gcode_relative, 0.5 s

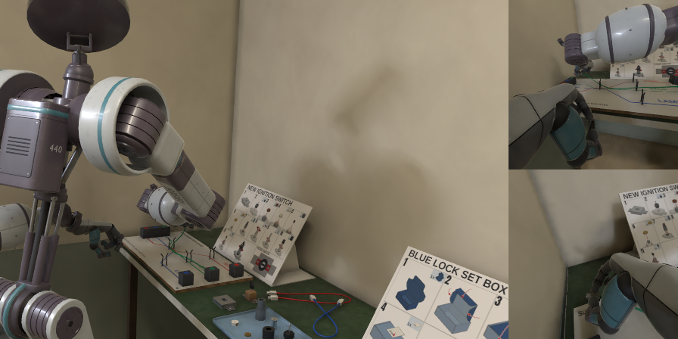R 851 150 852, 63 26 -73, 45 -89 7, 0, tips 25 43 133, 29 71 136, 9 56 79. L 453 201 830, 14 -49 -86, -98 6 -19, 10, tips 24 -37 134, 26 -79 135, 8 -54 93. Base. Camera -975 -981 1481, 90 41 -17, 42 -91 6

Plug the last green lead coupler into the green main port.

T1 G91 G1 X-43.5 Y3.8 Z-2.9 A-0.2 B0.5 C10.4 S0.0
T1 M100 (thumb) 0.4 0.2 -0.4
T1 M100 (index) 0.0 -0.1 0.3
